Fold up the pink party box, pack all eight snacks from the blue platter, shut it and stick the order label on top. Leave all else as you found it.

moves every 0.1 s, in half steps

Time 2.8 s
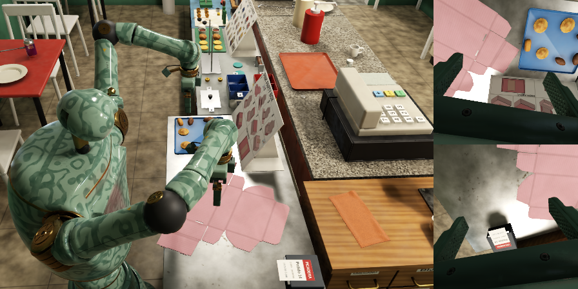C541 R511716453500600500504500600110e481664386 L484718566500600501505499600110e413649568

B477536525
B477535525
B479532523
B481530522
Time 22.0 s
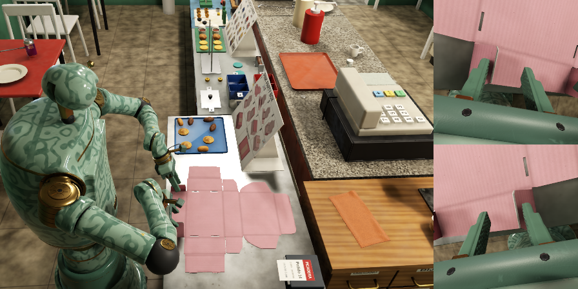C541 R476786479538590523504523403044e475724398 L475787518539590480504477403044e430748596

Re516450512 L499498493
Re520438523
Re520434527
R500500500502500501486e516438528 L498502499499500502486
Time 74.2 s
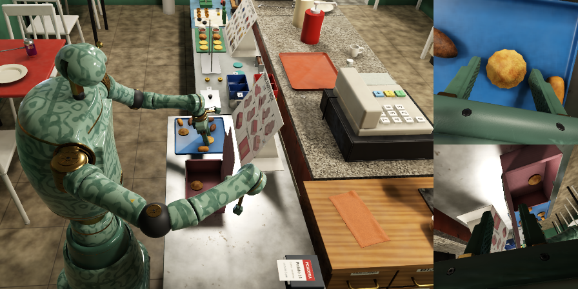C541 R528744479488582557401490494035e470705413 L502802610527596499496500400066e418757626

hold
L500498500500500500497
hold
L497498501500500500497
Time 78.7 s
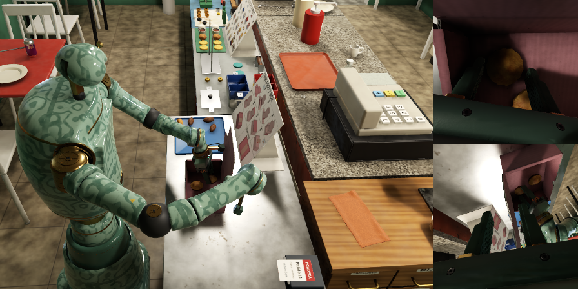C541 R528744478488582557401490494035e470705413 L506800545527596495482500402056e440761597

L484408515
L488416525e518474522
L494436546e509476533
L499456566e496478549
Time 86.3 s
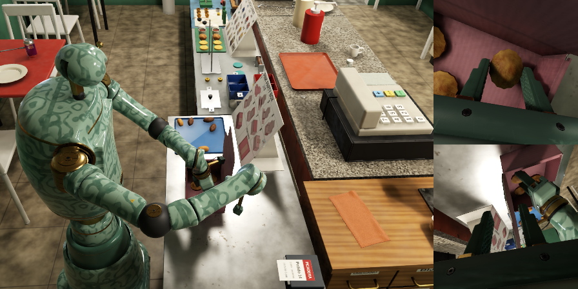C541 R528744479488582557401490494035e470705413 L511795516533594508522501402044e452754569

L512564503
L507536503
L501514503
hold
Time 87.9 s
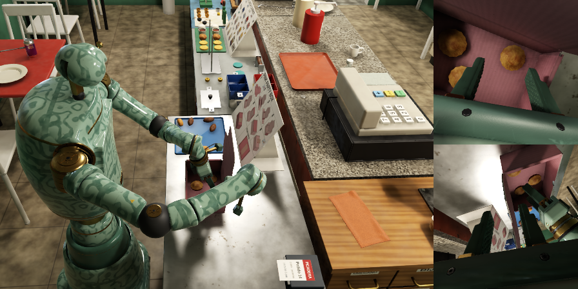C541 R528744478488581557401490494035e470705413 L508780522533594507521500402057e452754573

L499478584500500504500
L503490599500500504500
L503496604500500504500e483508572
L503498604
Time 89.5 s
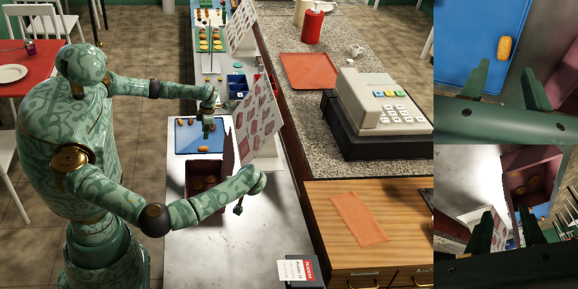C541 R528744478488582557401490494035e470705413 L499779592493600499513500401045e440741624

hold
L500504500
L495532502500496500500
L490562502500494500497
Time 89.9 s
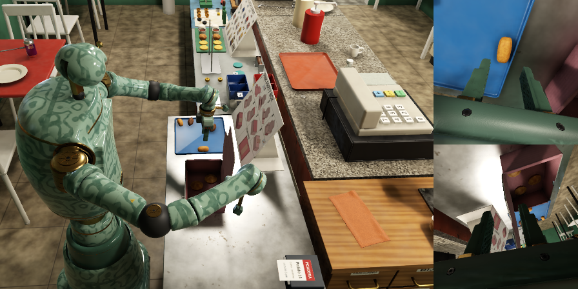C541 R528744478488582557401490494035e470705413 L498784592493600499515500401038e439742623

L490570502500494500500
L493564501
L496558500501498498500
L496550500
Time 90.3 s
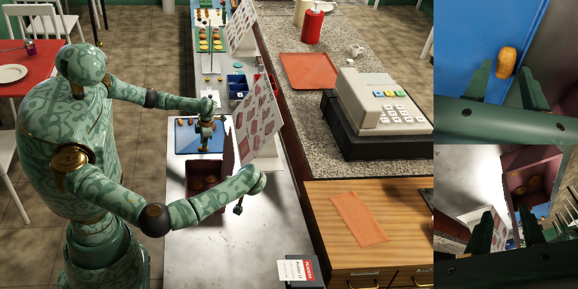C541 R528744478488582557401490494035e470705413 L497798592492600499518500402039e435751620

L497528501
hold
L498500499e497506496
L498500499500500500497e498506495
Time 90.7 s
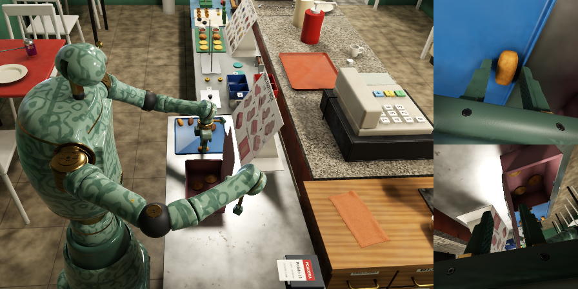C541 R528744478488582557401490494035e470705413 L497800592493600499517500402039e434753618

hold
L500498500500500500497
hold
L500498500500500500497
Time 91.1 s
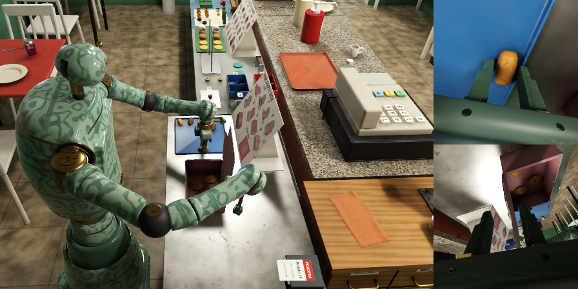C541 R528744478488582557401490494035e470705413 L497800592493600499518500402029e434753618

hold
L499498502500500500497
hold
L498500499500500500497
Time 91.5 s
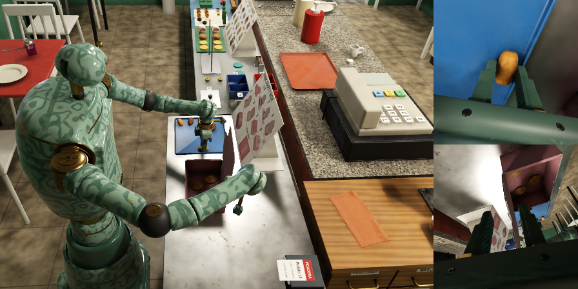C541 R528744478488582557401490494035e470705413 L497800592493600499518500402024e434753618

L498500499
L498500499500500500497
hold
L500496500
L500476500
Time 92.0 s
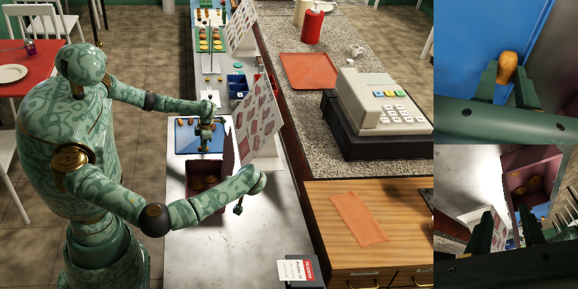C541 R528744478488582557401490494035e470705413 L497799592492600499518500402023e434753618

L500454500
L500444500
L500446500
L499466502
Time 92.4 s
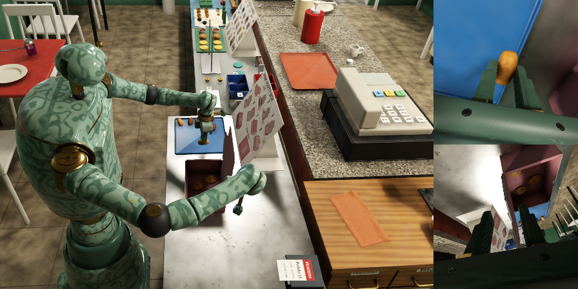C541 R528744478488582557401490494035e470705413 L497789592493600499518500402023e436747622

hold
hold
hold
L498478457500494500500
L496458416500486500500
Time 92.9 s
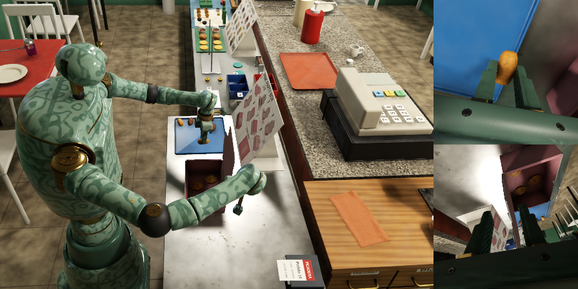C541 R528744479488582557401490494035e470705413 L497788591493600499518500402023e438745622

L490452406500480500500
L475458413499474502500e532476484
L453472431499464502500
L438484439499458502500
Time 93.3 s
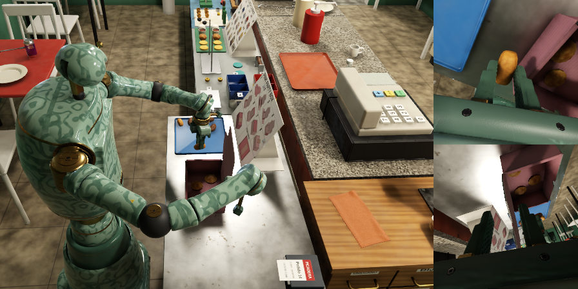C541 R528744478488582557401490494035e470705413 L494779572493600498535500406023e445740619

L458492431497468501500
L489496413497482501500
L510500396e547504425
L521500392500498500500e547506412
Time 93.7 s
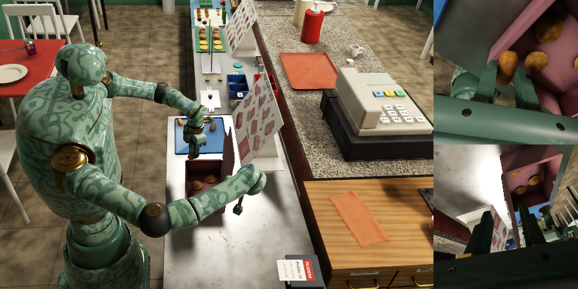C541 R528744478488582557401490494035e470705413 L489777552494600496553500415023e451739611

L523500391e544502404
L523500391e539500401
L525500392e530498397
L525502397e521498397
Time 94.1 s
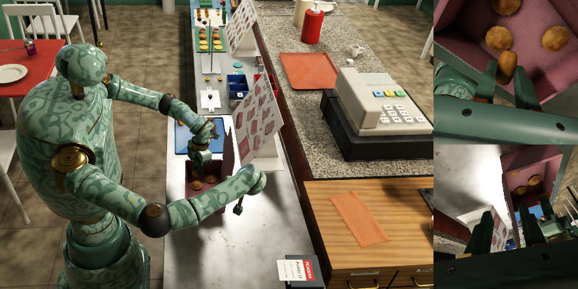C541 R528744478488582557401490494035e470705413 L495778528493600497554501416023e460739589

L520514408
L516534426
L508564455
L501586479
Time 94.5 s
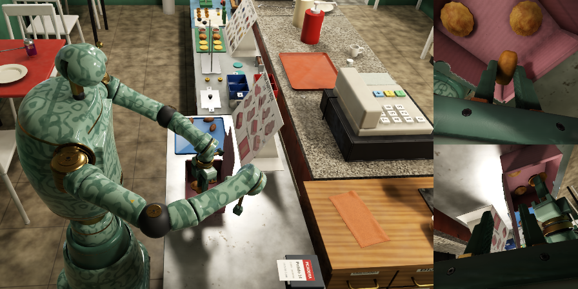C541 R528744478488582557401490494035e470705413 L498786512493600497553501416023e460742572

L499586493
L498568499
L497540501
hold
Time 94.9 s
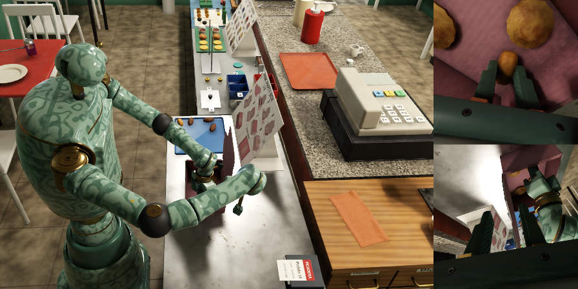C541 R528744478488582557401490494035e470705413 L498800511493600496553501415023e456748569

hold
hold
L500500500500500500509
hold
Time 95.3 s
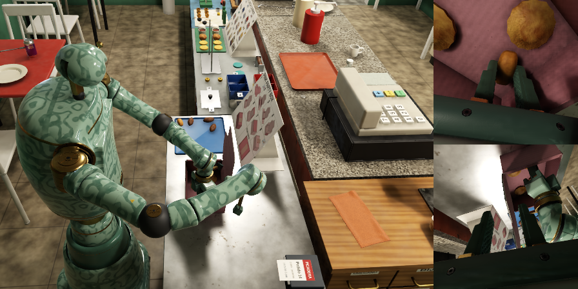C541 R528744478488582557401490494035e470705413 L498800512494600496553500415031e456748569

hold
hold
L499492502
L501454503
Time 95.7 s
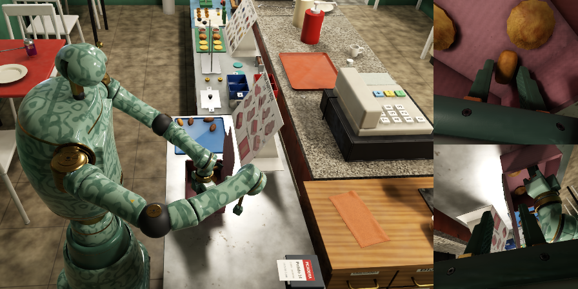C541 R528744478488582557401490494035e470705413 L498800512494600496553500415032e456748569

L500416504
L500406513
L499416526
L497438547499498502500
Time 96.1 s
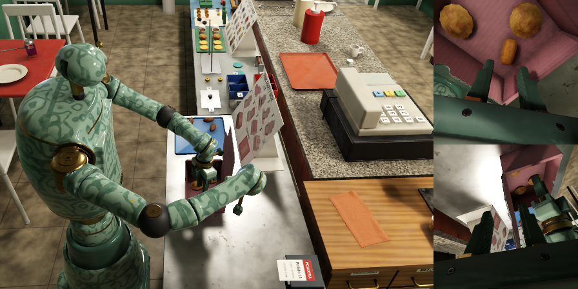C541 R528744478488581557401490494035e470705413 L498782514495600496553500415032e461740575

L496462569499496502500
L495482589499496502500e493500579
L493494601499496502500e482506584
L494500606500494504500e475504588
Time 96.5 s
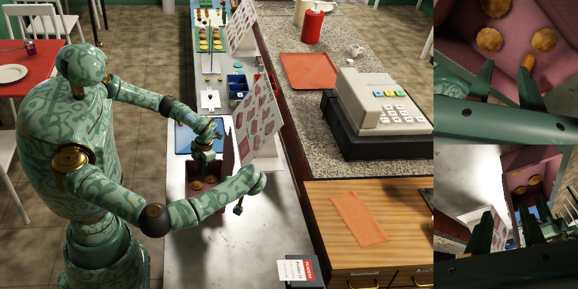C541 R528744478488581557401490494035e470705413 L497777532495600495556499417032e459739592

L493502607500494504500e472502586
L493502607498494504500e466502584
L495500607498492504500e462500579
L500502606498490504500
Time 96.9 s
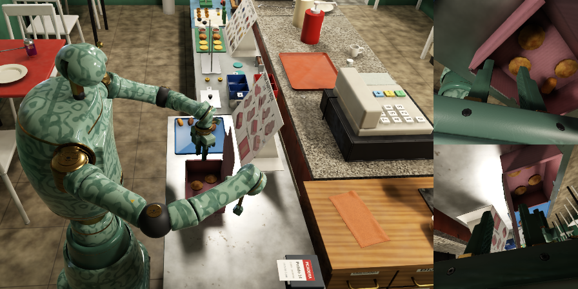C541 R528744478488582557401490494035e470705413 L496777555493600493560499420032e452740610

L503502604498488504500
L508502604498486504500
L510502603496484503500
L514504600496480505500e467498537
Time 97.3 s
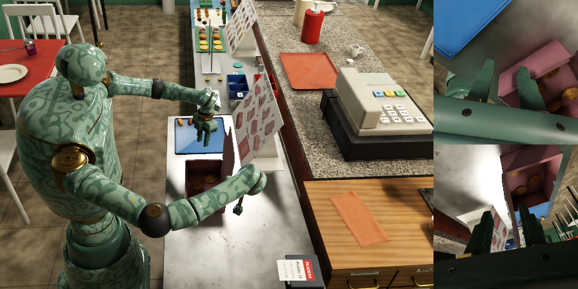C541 R528744478488582557401490494035e470705413 L497777578492599490568498427032e443738622

L518502600496478505504
L521504599496478505500
L523504600496476505500
L522502602496476505500
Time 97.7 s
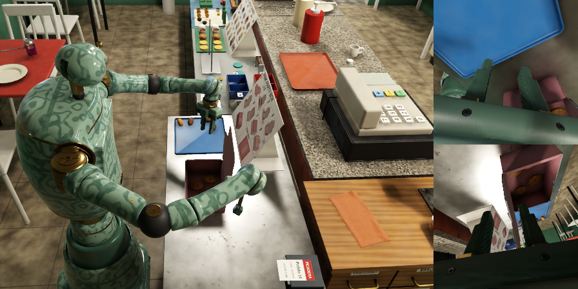C541 R528744478488582557401490494035e470705413 L501778600490598484580498440036e439737628

L524502603496476505500
L524502603496476505500
L525502601494476504503
L527502602496476505500
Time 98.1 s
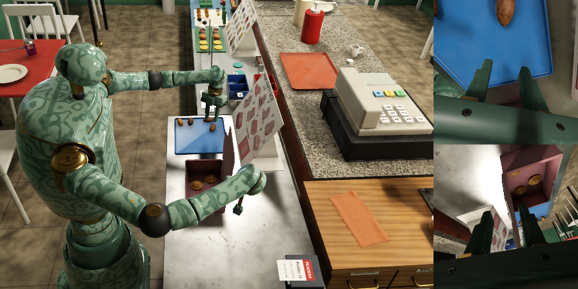C541 R528744478488582557401490494035e470705413 L506779622489597477589499455040e440733629

L524502594496478503500
L513502555499486502500
L503500517
hold
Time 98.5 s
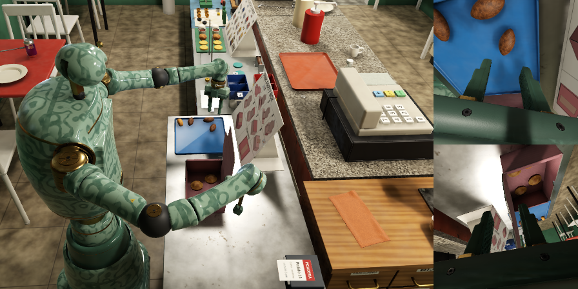C541 R528744479488582557401490494035e470705413 L509780635490596473594500465039e446728626

hold
L500500500
hold
hold
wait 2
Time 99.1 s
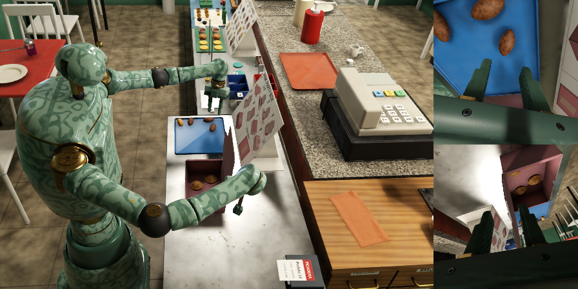C541 R528744478488582557401490494035e470705413 L509780635490596474594500465039e445728626

L496532494
L494564488
L493572488
L494564488501502498500
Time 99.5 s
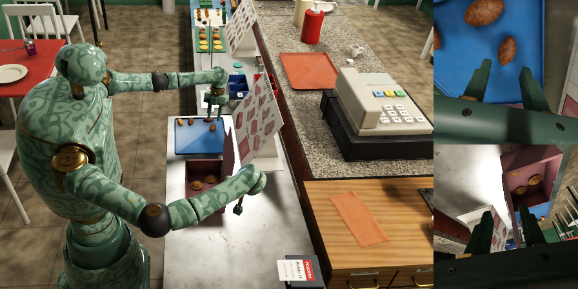C541 R528744479488582557401490494035e470705413 L508790633490596474594501465039e445733624

L495556491
L496550494
L499530497
hold
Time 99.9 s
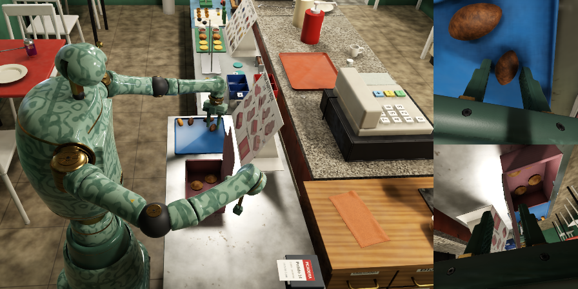C541 R528744479488582557401490494035e470705413 L507801631490596474593500464039e445736622

hold
L498498499500498500497
hold
L500498500500500500497
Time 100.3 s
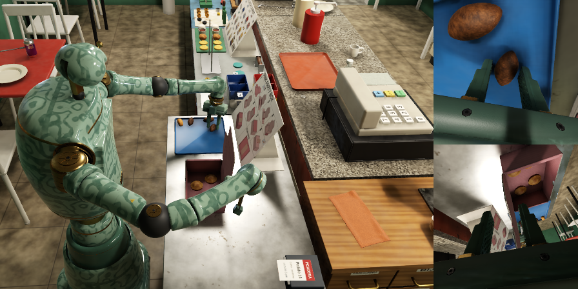C541 R528744478488582557401490494035e470705413 L507801631490596474594500465036e445736622

hold
L498498499500500500497
hold
L499500502500500500497
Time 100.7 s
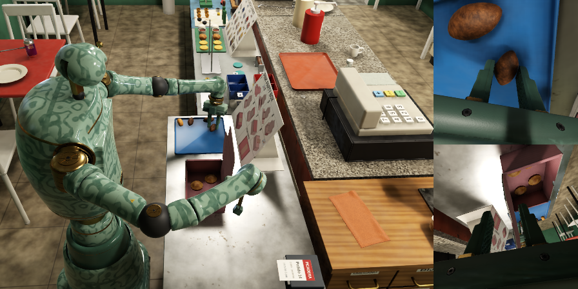C541 R528744478488582557401490494035e470705413 L507801631490596474593500464030e445736622

hold
L500496500
L501476503500500500497
L502452505
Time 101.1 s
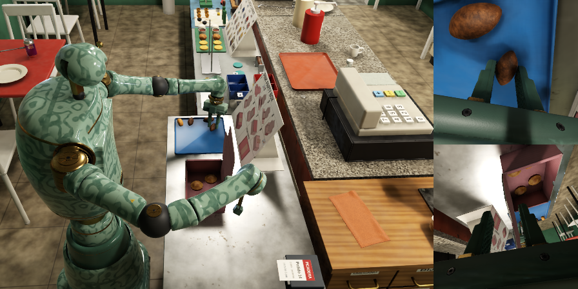C541 R528744479488582557401490494035e470705413 L507799632490596474593500464027e445736622

L501442507
L499446506500500500497
L498468504
L500488500
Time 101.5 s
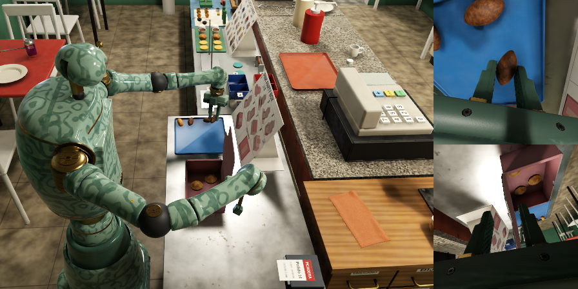C541 R528744478488582557401490494035e470705413 L508789633490596475594500465025e444733625

L500498500
L500500500498500499497
hold
L498498499
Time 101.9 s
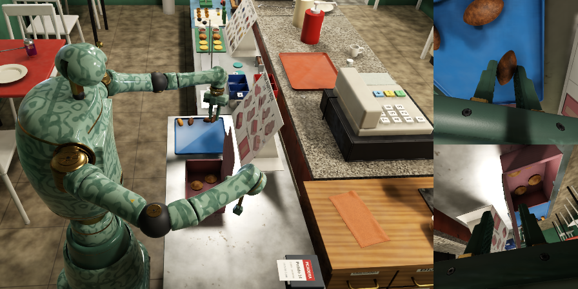C541 R528744479488582557401490494035e470705413 L508789633490596474594500465024e444732625

hold
hold
L501482456500478500500
L502464412500456500500
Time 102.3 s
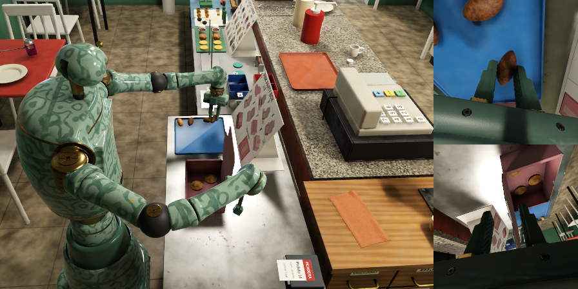C541 R528744479488582557401490494035e470705413 L508787630492596473596499471024e442734626

L498460394499448502500
L497464396497446501500
L499472402497444501500
L499478406497442501500
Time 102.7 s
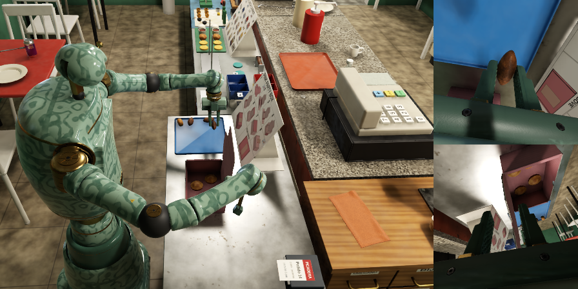C541 R528744478488582557401490494035e470705413 L509780608503596474599499511024e436737630

L498484412497440501500
L497492419497440501500
L498496421496440500500
L497496423497442501500e510516483
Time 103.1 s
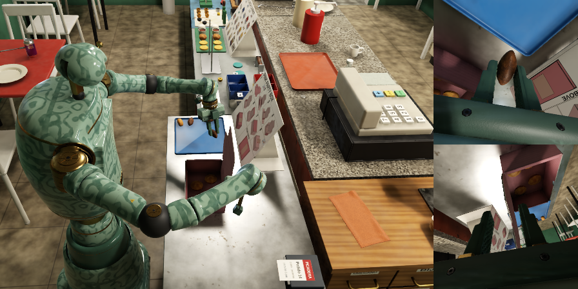C541 R528744478488582557401490494035e470705413 L509778590515596477585499553024e436738630

L496496420497442501500
L498496421497446501500
L498494417497452501500
L496498412497460501500
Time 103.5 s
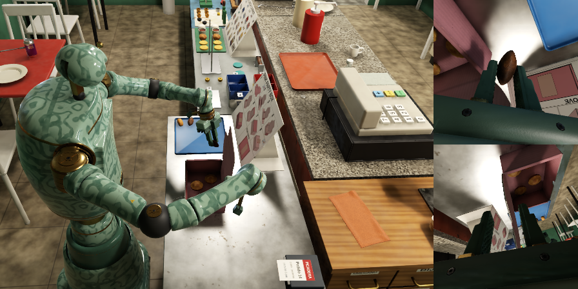C541 R528744478488582557401490494035e470705413 L509777575522596484560500580024e441741623

L494500406500470500500
L492500401500480500500
L493500395e538510430
L494504393498496499500e535514423
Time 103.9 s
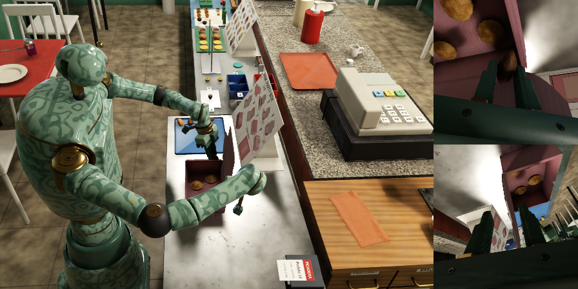C541 R528744478488582557401490494035e470705413 L509778551525596489543500590024e450742611

L495520404
L500538422
L506564452
L512586475
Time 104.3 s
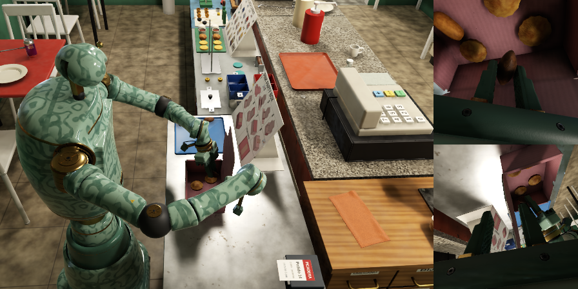C541 R528744478488582557401490494035e470705413 L509786534525596489542500591024e453747597

L513586491
L511568496
L504536500
hold
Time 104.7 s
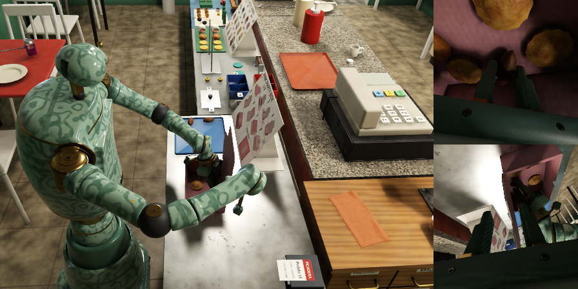C541 R528744478488582557401490494035e470705413 L511801532525596489542500591024e451752593

hold
L499500502
L499500502500500500511
hold
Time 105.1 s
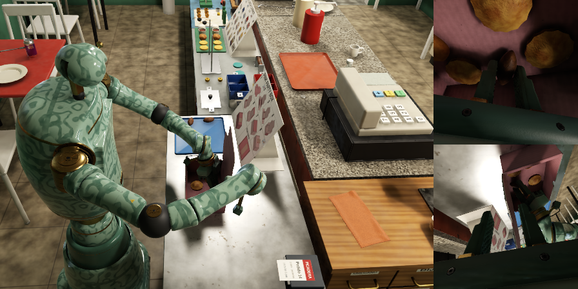C541 R528744478488582557401490494035e470705413 L511801532525596488542500591024e450752593

hold
L500500500
L498492499
L492456503
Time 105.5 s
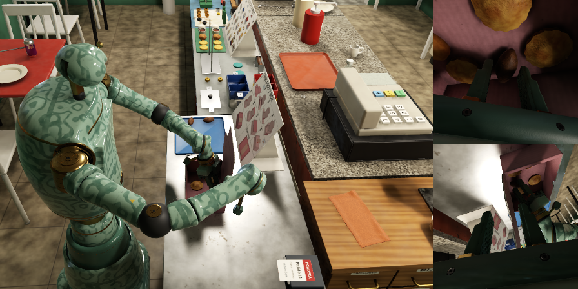C541 R528744478488582557401490494035e470705413 L511799532525596488542500591035e450752593

L487418509
L485406517502502501500
L486416529502504501500
L493438548502506501500
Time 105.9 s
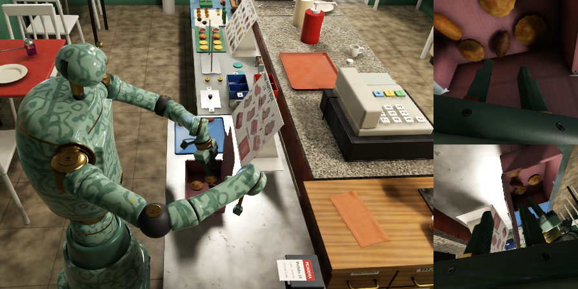C541 R528744478488581557401490494035e470705413 L508782536526596488543499590035e453745599

L497460567503510504500
L500480587503514504500
L502492601504518502500
L498500606505520503500e462494564
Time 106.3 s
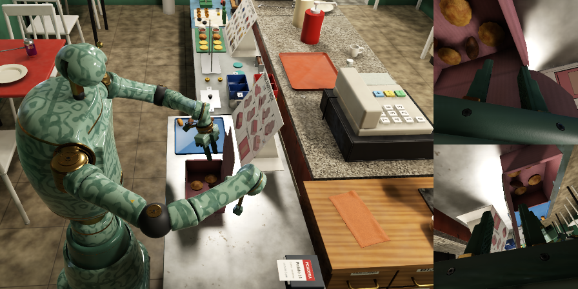C541 R528744478488581557401490494035e470705413 L508777556523597488554498584035e449741612

L494502606507524503500e461494559
L488502603507528503500e456492559
L480502601507530503500e454488558
L472502600509534504500e453486555
